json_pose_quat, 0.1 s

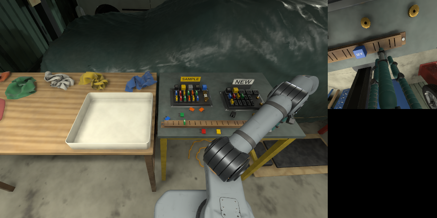R 520 -415 39, -1 1 -100, 50 -86 -1, 33. Base. Head 0 49. Camera 19 168 757, 66 0 -75, 0 -100 0
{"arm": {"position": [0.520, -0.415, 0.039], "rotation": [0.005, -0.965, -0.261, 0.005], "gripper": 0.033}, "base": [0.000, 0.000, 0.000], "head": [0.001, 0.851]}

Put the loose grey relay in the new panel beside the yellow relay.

{"arm": {"position": [0.528, -0.415, 0.046], "rotation": [0.004, -0.965, -0.261, 0.003], "gripper": 0.031}}
